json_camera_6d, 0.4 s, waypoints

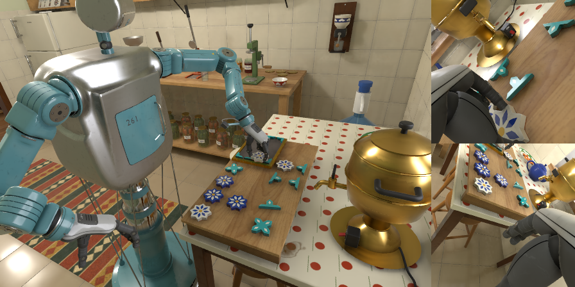R -251 253 612, 8 87 48, 88 -29 39, 96, tips 15 -12 123, 21 106 124, 4 106 125. L 171 52 1040, 8 87 48, -78 -24 57, 32, tips 15 -13 124, 16 -75 125, 6 -44 66. Base. Camera 694, -8 -87 -48
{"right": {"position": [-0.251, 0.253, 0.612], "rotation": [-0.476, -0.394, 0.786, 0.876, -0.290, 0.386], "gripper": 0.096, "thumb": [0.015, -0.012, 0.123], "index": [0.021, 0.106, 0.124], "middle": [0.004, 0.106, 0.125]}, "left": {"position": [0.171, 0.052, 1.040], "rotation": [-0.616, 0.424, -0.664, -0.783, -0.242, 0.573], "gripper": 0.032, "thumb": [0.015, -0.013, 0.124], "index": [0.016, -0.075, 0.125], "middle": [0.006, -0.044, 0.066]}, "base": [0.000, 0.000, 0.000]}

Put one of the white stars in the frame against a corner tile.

{"right": {"position": [-0.251, 0.253, 0.611], "rotation": [-0.476, -0.394, 0.786, 0.876, -0.289, 0.386], "gripper": 0.096, "thumb": [0.015, -0.012, 0.123], "index": [0.021, 0.106, 0.124], "middle": [0.004, 0.106, 0.125]}, "left": {"position": [0.220, -0.005, 1.120], "rotation": [-0.526, 0.453, -0.720, -0.847, -0.198, 0.494], "gripper": 0.017, "thumb": [0.016, -0.029, 0.122], "index": [0.017, -0.059, 0.122], "middle": [0.006, -0.045, 0.063]}, "base": [0.000, 0.000, 0.000]}
